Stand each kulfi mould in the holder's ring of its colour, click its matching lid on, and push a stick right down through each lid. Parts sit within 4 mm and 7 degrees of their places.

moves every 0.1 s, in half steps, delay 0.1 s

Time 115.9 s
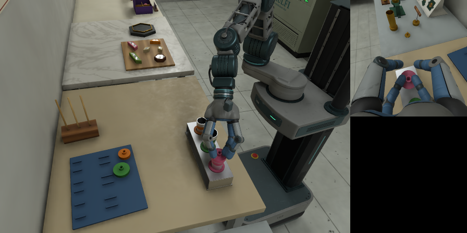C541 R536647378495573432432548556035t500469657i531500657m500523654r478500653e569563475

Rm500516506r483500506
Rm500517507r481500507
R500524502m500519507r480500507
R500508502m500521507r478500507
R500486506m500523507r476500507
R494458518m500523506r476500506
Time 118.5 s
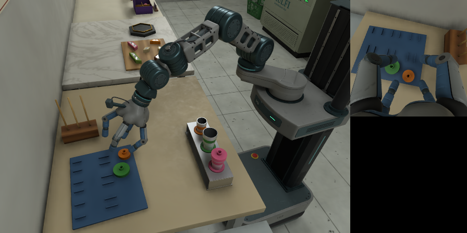C541 R454659400453584474518539591082t500450657i550500657m500551658r450500657e540582459

hold
R496512496
R492526494
R490538490
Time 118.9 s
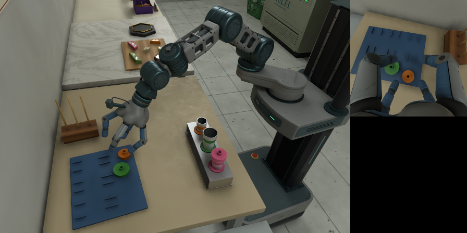C541 R454660400452584474518539590082t500450657i550500657m500551658r450500657e540582458

R492542492
R494536496
R498528498500500502500t500506500i495500500m500494500r506500500
R500518500t500510500m500490500r510500500
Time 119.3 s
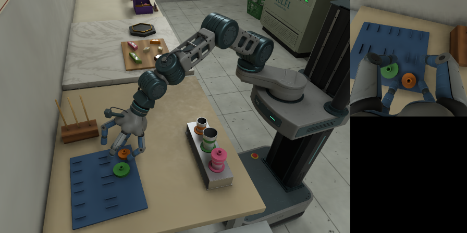C541 R452668399452584474518538591082t500450657i550500657m500551658r450500657e537586456

R502512500t500505500i495500500m500495500r505500500
R500506500t500505500i495500500m500495500r505500500
R500506500i495500500m500496500r503500500
Rt500501500i499500500m500498500r501500500
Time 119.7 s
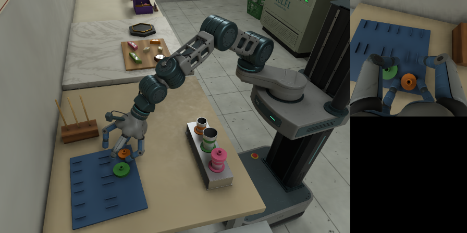C541 R452671399451583474517539591068t500457657i545500657m500544658r457500657e537588455

Rt500505499i493500498m500492498r507500498
Rt500509497i487500496m500486496r513500496
Rt500509497i486500496m500485495r515500496
Rt500497501i502500501m500501500r500500501
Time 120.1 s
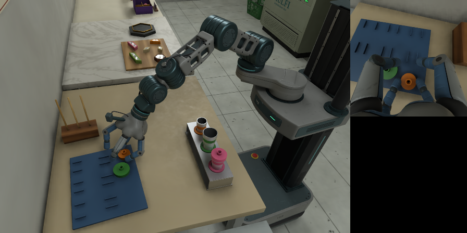C541 R452672399451583474517539591058t500463656i538500656m500540657r460500657e537588455

R500492500m500502501
R504476502i509500503
R516456506r501500501
R538440513
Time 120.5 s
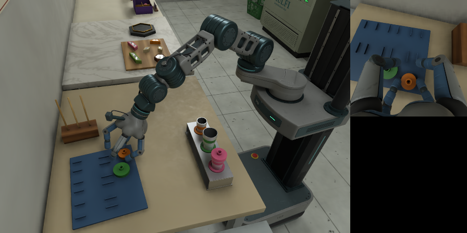C541 R453670399451583474517539591062t500461657i538500657m500542658r459500658e537587455

R562438521500498500500m500498500
R580446529
R591456533500496498500m500497500r502500499
R595460532
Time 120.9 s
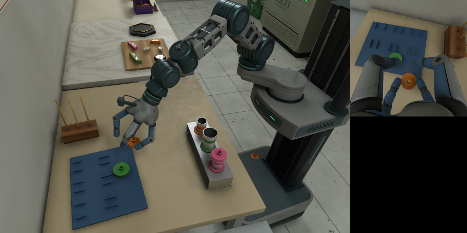C541 R464658403451583473516539591063t500460657i540500657m500542658r459500658e548575462

R597464532500496498500m500497499
R601468532r502500499e573460553
R601472534502498498500r503500499e575468551
R601472534502496498500
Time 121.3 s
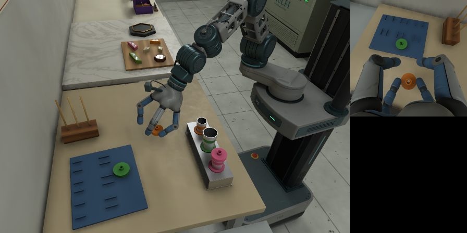C541 R485650410452583471514540591062t500460657i540500657m500541658r459500658e563565474

R601476532
R601480534500496498500m500497499
R601482534r503500499
R603486536502496498500
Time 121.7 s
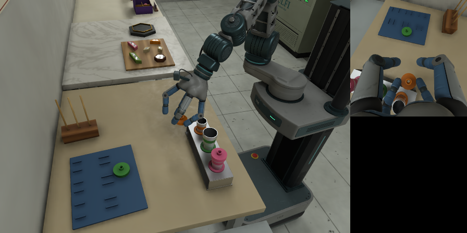C541 R506644417453583470512539591062t500460657i540500657m500541658r459500658e578558485

R599492534
R593498535502496500500
R579500531r504500499
R556502523500498498500
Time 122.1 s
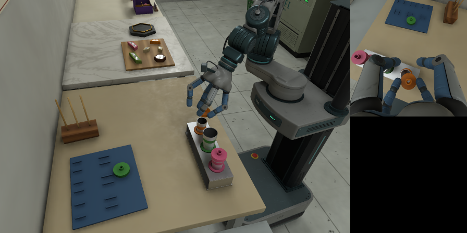C541 R526642425453583469509539592062t500460657i540500657m500541657r459500657e591554497

R534504513
hold
hold
hold
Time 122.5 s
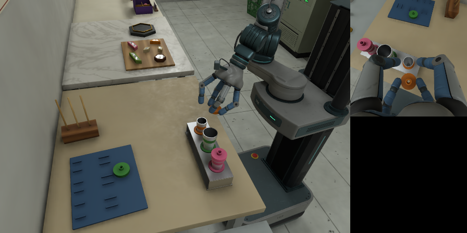C541 R535643428454583469509539592062t500460657i540500657m500541657r459500657e595553503

R486504490498500504500m500496499
R472508480494500510500
R462510473490500514500
R462510473490500514500r504500500
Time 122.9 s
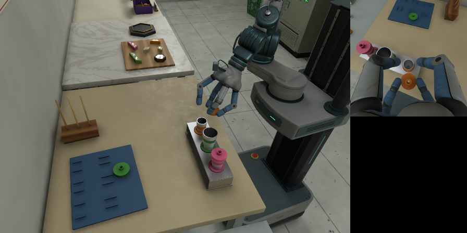C541 R532643426451581467507541591062t500460657i540500657m500541657r459500657e594553500

R470512478492500512500
R476512484494500510500m500496500
R484512488496500506500
R488512492498500500500
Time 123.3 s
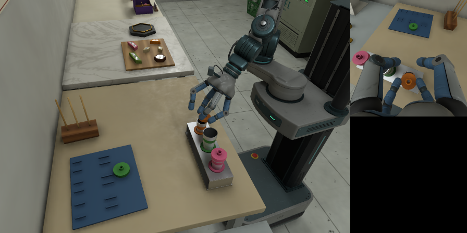C541 R525646421445575463504547588062t500460657i540500657m500541657r459500658e590554494

R490514494506500490500m500496499
R492514494512498484500
R494512494512498482500r504500499
R496508498510500486500
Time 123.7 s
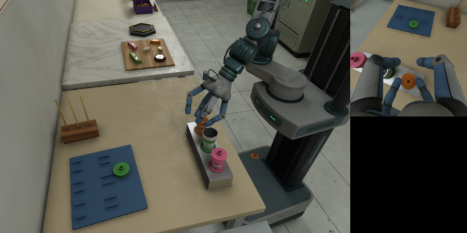C541 R523649420449579465506543590061t500460657i540500657m500540658r459500658e587555491

R500504500
R502502500502500498500
Rr504500498
R500502500
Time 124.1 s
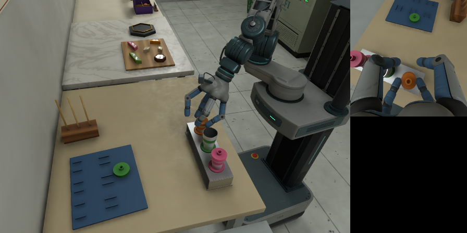C541 R522650420454583469508539592061t500460657i540500657m500540658r460500658e585555489

Rt500494500i506500500m500502499r498500499
R500500500t500493500m500504499r496500499
Ri506500500m500505499r495500500
R500498500m500505500r495500500
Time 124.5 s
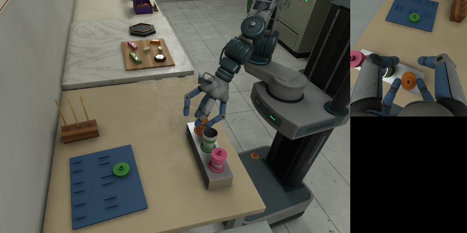C541 R522650420454583469508539592069t500454657i545500657m500543657r458500657e585555489

R498496500
R498490500r498500501
R500488500t500506500i494500500m500495501r505500501
R500486500t500512500i488500500m500489501r511500501
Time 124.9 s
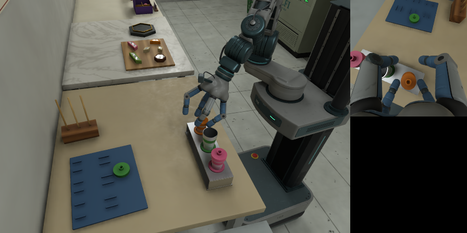C541 R522649420454583469508539592074t500453657i547500657m500546657r454500657e585555490

R500488500t500512500i488500500m500489500r512500500
R502494500t500512500i488500500m500488500r512500500
R502500502t500502500i498500500m500498500r502500500
R504504502t500507498i490500497m500489497r510500497
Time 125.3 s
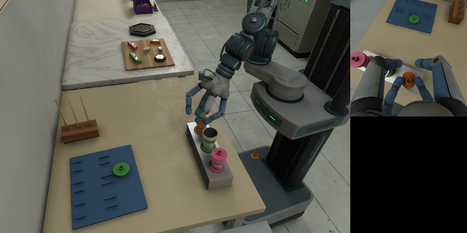C541 R523647420454583469508539592047t500467658i533500657m500534658r467500658e586555491

R504504502t500505500i496500500m500495500r505500500
R504504502t500504500
R504502504t500502501i498500501m500499501
R504502504t500507497i489500496m500488496r511500496
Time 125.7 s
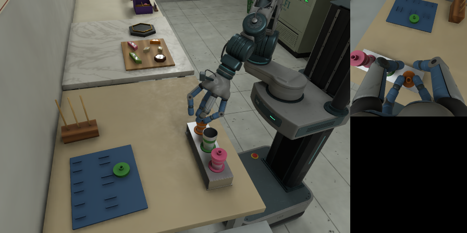C541 R523648420454583469508539592037t500472657i529500657m500528657r472500657e586555491

R504504502t500501500i499500500m500499500r501500500
R502510502i501500501
R500514500
R500518500t500498501r497500501
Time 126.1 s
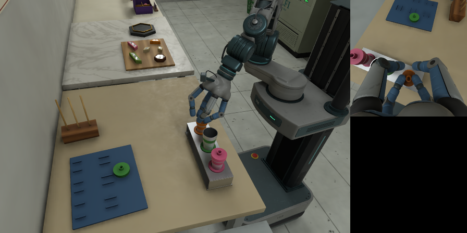C541 R524649421454583469508539592032t500474657i526500657m500524656r476500656e586555491

R502524502m500504501
R500530502m500505502r495500502
R500534502m500508503r492500503
R502532504m500510505r490500505
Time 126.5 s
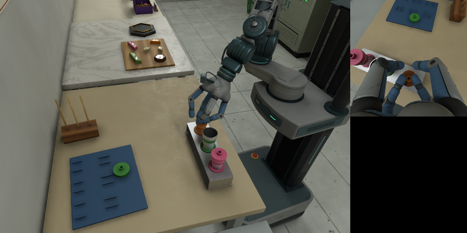C541 R524650420453582468508540591029t500473658i527500657m500521654r479500654e586555490

Rm500512506r488500506
Rm500513506r487500506
Rm500515507r486500507
R502528504m500516507r484500507
R502512504m500518508r483500507
R502492504m500519508r481500507
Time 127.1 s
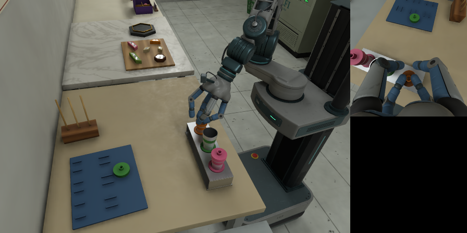C541 R524650420453582468508540591029t500473658i527500657m500521654r479500655e586555490

R504462506m500520507r481500507
R504442506t500495500i505500500m500522504r478500504
R470458484498502502500t500483500i517500500m500519498r482500498
R429494459498504502500t500472500i528500500m500519496r481500496
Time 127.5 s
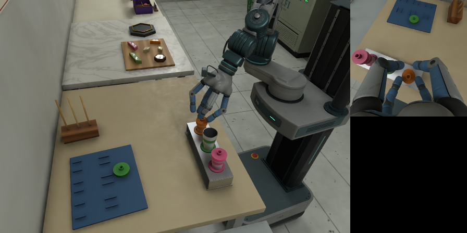C541 R525643421454583469508539592049t500472658i528500658m500540662r461500662e588554495

R405518444500504502500t500474500i527500500m500514496r486500496e443524429
R405518444498504504500
R407514447498504504500
R405514444498504504500
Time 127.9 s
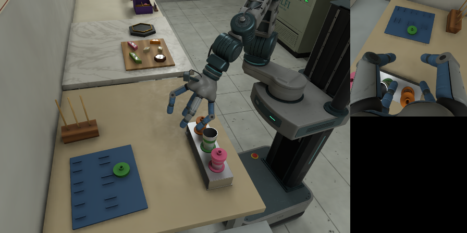C541 R508643411453583470510539591096t500443658i556500658m500558658r443500658e578558482

R405518442498504504500
R407520445496504504500
R407522447496504504500
R405526448498504504500
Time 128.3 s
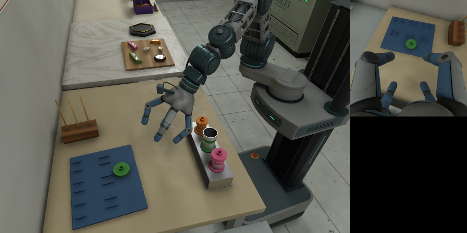C541 R488647400450582470512541591099t500441658i559500658m500559658r441500657e564565468

R405528450498504504500
R407532451e437562447
R411532457498502504500e441562451
R419532463498502504500
